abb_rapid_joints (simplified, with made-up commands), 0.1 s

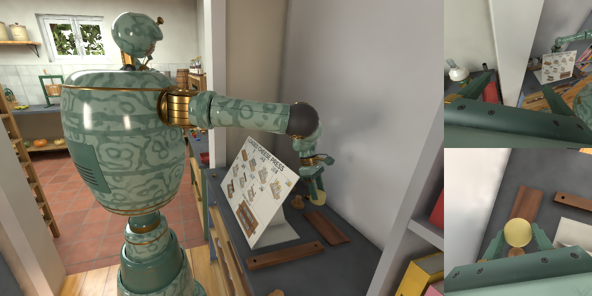R joints 90 75 -116 87 93 -86 -32, 384 -591 119, -10 -39 -91, -98 20 2, 54. L joints 56 70 -18 103 -84 87 -65, 464 301 501, 40 -80 -45, -91 -40 -10, 110. Torso joints 396. Base. Camera -392 -657 593, 77 51 -38, 55 -83 -1
T_ROB_R: MoveAbsJ [89.9,74.7,-115.8,87.1,93.0,-85.9,-31.9], v10, fine, tool0;
T_ROB_R: g_MoveTo 54.0;
T_ROB_L: MoveAbsJ [55.7,70.4,-18.3,103.2,-83.7,87.1,-65.1], v10, fine, tool0;
T_ROB_L: g_MoveTo 110.0;
Set_torso [396.1];
Set_base [0.0,0.0,0.0];

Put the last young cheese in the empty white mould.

T_ROB_R: MoveAbsJ [91.3,75.7,-114.5,91.9,90.8,-87.1,-36.8], v200, fine, tool0;
T_ROB_R: g_MoveTo 51.5;
